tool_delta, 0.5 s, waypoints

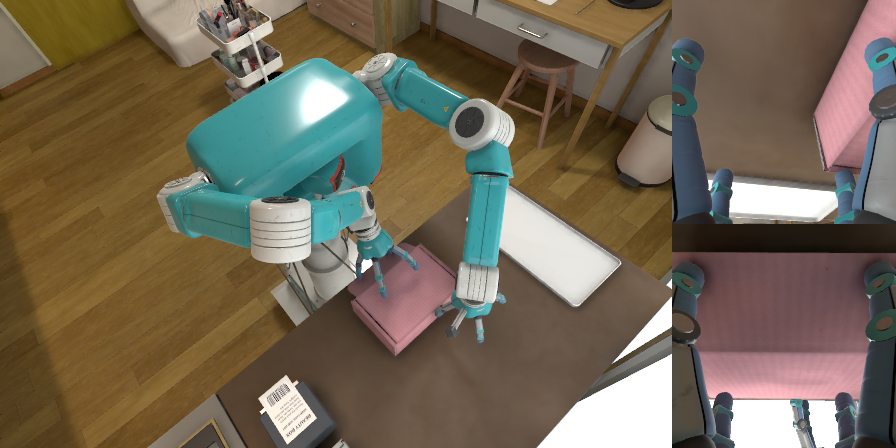R -3 900 453, 26 91 -33, 96 -29 -5, 126, tips 0 -73 123, 73 0 123, 0 73 123, -73 0 123. L 180 910 353, 10 98 16, -99 12 -12, 126, tips 0 73 123, 73 0 123, 0 -73 123, -73 0 123. Base. Camera 1739, -12 82 55, 99 14 0

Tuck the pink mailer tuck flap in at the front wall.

R488513516489490500500t500500500i498500500m500500500r501500500 L502501507500503499500t500500500i500500500m500500500r519500506
